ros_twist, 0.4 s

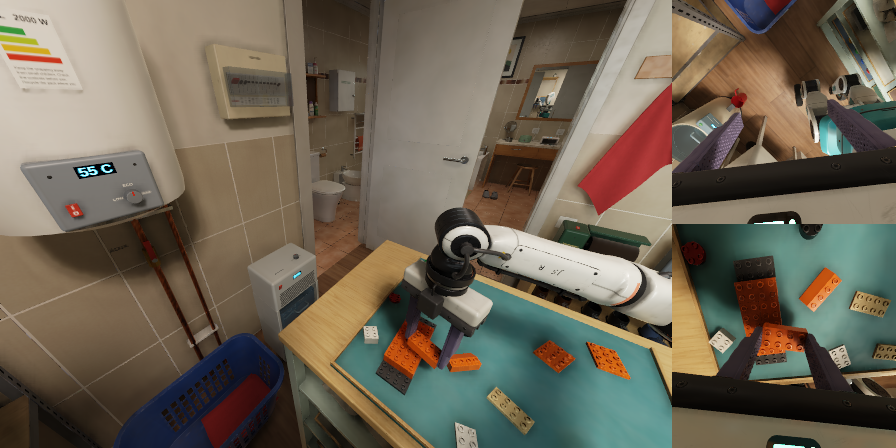R 354 -292 77, 0 -1 -100, -96 -28 0, 62. L 232 292 324, 0 0 -100, 0 -100 0, 128. Base. Head -20 29. Camera 156 -31 501, 83 -29 -48, -34 -94 0

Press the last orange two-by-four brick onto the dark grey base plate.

right_twist: {linear: {x: -0.003, y: 0.152, z: -0.027}, angular: {x: 0.01, y: -0.02, z: 0.59}}
right_gripper: {position: 0.049}
left_twist: {linear: {x: 0.000, y: 0.000, z: 0.000}, angular: {x: 0.00, y: 0.00, z: 0.00}}
left_gripper: {position: 0.128}
cmd_vel: {linear: {x: 0.000, y: 0.000}, angular: {z: 0.000}}
head: {pan: 0.00, tilt: 0.00}
